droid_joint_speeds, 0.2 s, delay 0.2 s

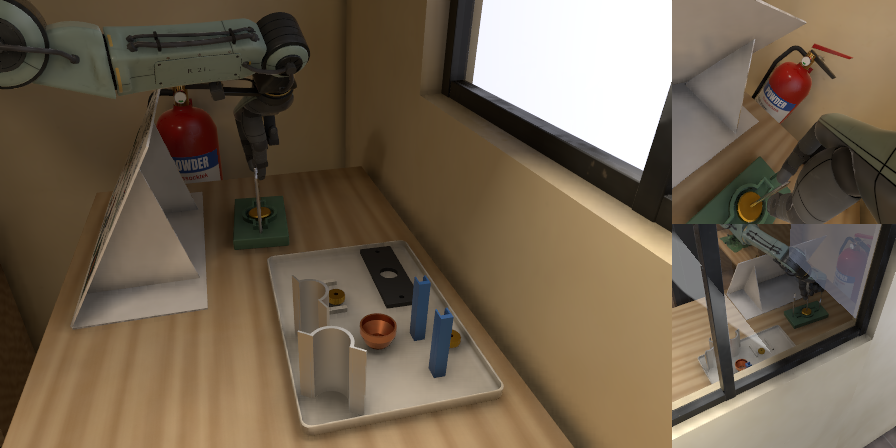R joints -12 40 51 37 -89 -88, 659 245 928, 0 0 -100, -17 99 0, 6, tips 19 38 149, 21 74 150, 8 52 82, -13 49 76. Torso joints 764. Camera 590 -630 1289, 21 85 -49, 97 -24 0

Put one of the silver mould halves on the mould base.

[0.04, -0.06, 0.51, 0.01, -0.30, 0.37, 0.82, 0.001, -0.035, 0.000, -0.002, 0.034, 0.000, 0.000, 0.000, 0.000, 0.000, 0.000, 0.006, -0.001]
